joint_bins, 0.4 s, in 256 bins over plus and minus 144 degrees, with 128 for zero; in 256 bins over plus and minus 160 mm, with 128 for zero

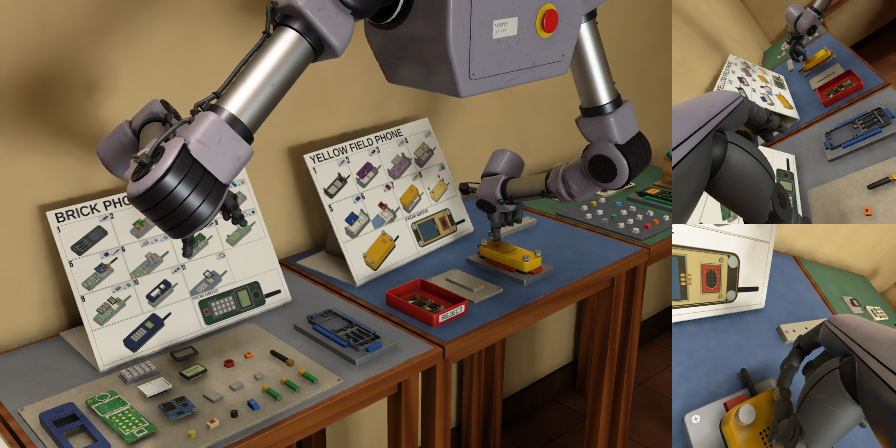R joints -22 14 91 -25 -52 74, 305 -434 45, 0 0 -100, 59 -81 0, 2, tips 15 34 108, 22 56 109, 5 45 62, -12 43 55, -28 40 51. L joints -18 53 125 90 -68 -58, 320 281 249, 0 -17 -98, -18 97 -17, 96, tips 15 12 123, 26 -105 124, 5 -106 125, -16 -106 122, -40 -102 103. Torso joints 692. Base. Camera -832 924 767, 73 -58 -36, -63 -78 -3

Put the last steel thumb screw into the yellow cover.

128 128 128 128 128 128 0 128 127 128 128 128 128 128 128 129 128 128 129 128 128 128 128 128 128 128 128 128 255 128 128 128 128 128 128 128 128 128 128 128 128 128 128 128 128 128 128 128
